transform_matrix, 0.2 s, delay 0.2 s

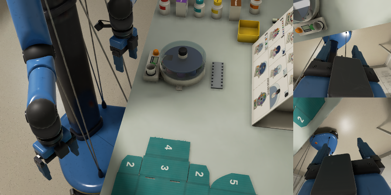R 412 -442 144, 0 0 -100, 0 -100 0, 94. L 286 -28 162, 2 -2 -100, 13 -99 2, 70. Base. Camera 1046 -717 1113, -47 48 -75, 75 66 -5
right matrix: 1.000 -0.001 0.000 0.412 -0.001 -1.000 0.000 -0.442 0.000 0.000 -1.000 0.144; gripper: 0.094
left matrix: 0.991 0.133 0.018 0.286 0.134 -0.991 -0.022 -0.028 0.015 0.024 -1.000 0.162; gripper: 0.070
base: 0.000 0.000 0.000

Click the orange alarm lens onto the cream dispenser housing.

left matrix: 0.991 0.133 0.018 0.286 0.133 -0.991 -0.027 -0.030 0.014 0.029 -0.999 0.162
